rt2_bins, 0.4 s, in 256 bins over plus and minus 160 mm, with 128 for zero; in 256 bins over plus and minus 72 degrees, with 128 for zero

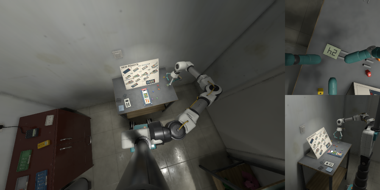R 545 -408 54, -6 13 -99, 3 99 13, 44, tips 0 -28 167, 25 15 167, -24 14 168. Base. Camera 47 -19 1074, 36 -4 -93, -14 -99 -1

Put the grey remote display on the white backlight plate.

0 127 127 112 129 127 132 191 128 128 128 128 128 128 128 128 128 128 128 128
